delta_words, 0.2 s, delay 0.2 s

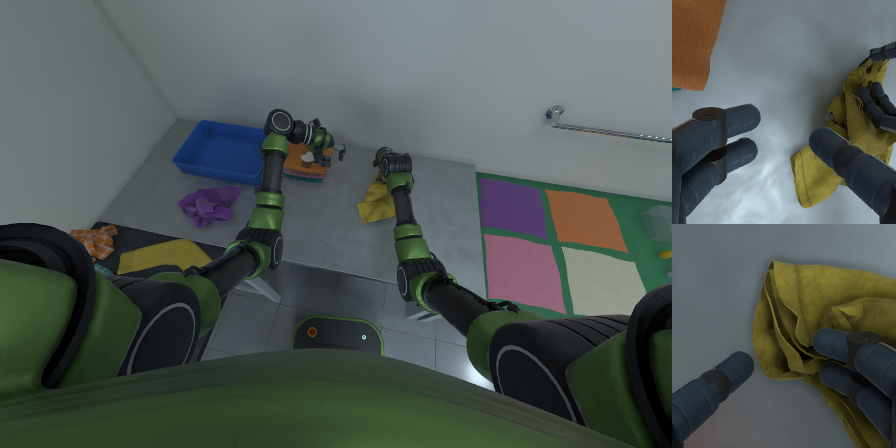R 189 738 628, 9 94 34, 26 30 -92, 37, tips 0 -27 145, 12 25 146, -12 29 147. L -8 622 588, 40 89 20, 91 -40 -4, 30, tips 0 24 145, 12 -23 146, -12 -23 147. Base. Head 5 62. Camera 784, 0 88 47, 100 0 0

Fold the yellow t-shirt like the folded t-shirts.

R right 3 up 13 away 14 tipnear 2 ccw 5 tipright 1 close 2t500499500i500500500m500497500 L right 0 close 1t500500500i500500500m500501500 B500500500
